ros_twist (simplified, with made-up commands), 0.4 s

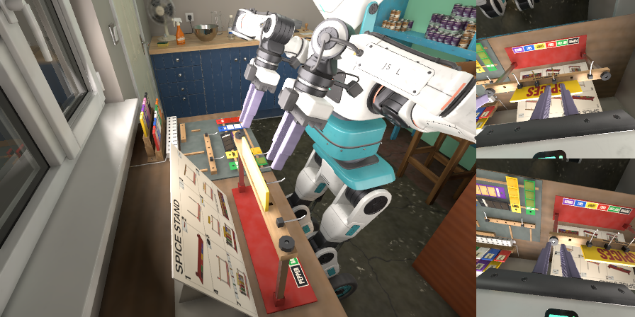R 423 53 300, 35 -1 -94, 4 100 0, 24. L 418 282 319, 35 -2 -94, 5 100 0, 24. Base. Camera 605 701 664, -19 -78 -60, -97 26 -3

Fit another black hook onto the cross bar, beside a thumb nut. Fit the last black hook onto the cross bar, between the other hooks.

right_twist: {linear: {x: 0.032, y: -0.265, z: -0.076}, angular: {x: 0.00, y: 0.00, z: 0.00}}
right_gripper: {position: 0.024}
left_twist: {linear: {x: 0.045, y: -0.282, z: 0.018}, angular: {x: 0.00, y: 0.00, z: 0.00}}
left_gripper: {position: 0.024}
cmd_vel: {linear: {x: 0.000, y: 0.000}, angular: {z: 0.000}}
